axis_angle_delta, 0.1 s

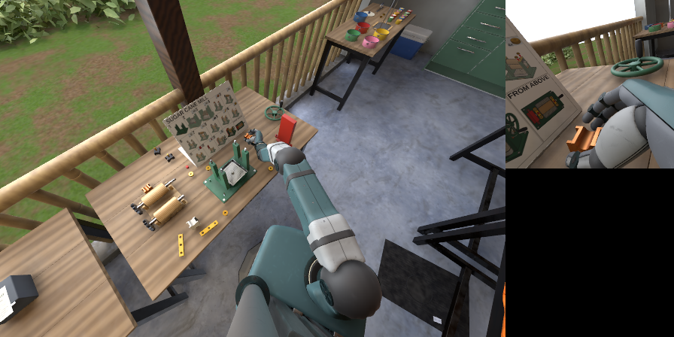R 623 539 778, 13 84 -53, 99 -10 9, 43, tips 15 18 125, 21 75 125, 4 76 125. Base. Head 26 61. Camera -1 202 1626, 44 21 -87, 44 -90 0

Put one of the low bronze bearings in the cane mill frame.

position: 0.0 0.0 0.0; rotation: -0.31 -0.32 -0.90 0.1; gripper: 3.3; thumb: 0.0 0.6 0.0; index: 0.0 -0.5 0.0; middle: 0.0 -0.5 0.0
base: 0.0 0.0 0.0
